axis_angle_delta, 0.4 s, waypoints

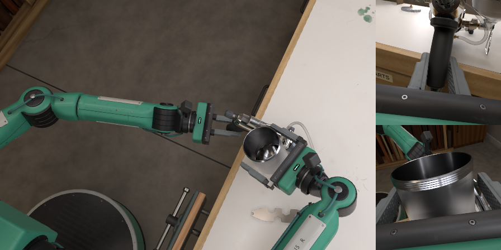R 560 -553 1039, 25 91 -33, 97 -23 8, 110. L 620 -470 918, 29 -96 -2, -96 -29 -6, 26. Camera 296 -565 1926, 26 21 -94, 44 -89 -8

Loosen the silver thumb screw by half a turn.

right position: -1.0 -3.2 0.9; rotation: -0.15 0.91 -0.39 1.0
left position: 0.2 0.1 0.1; rotation: 0.59 0.34 0.73 0.6; gripper: 0.0
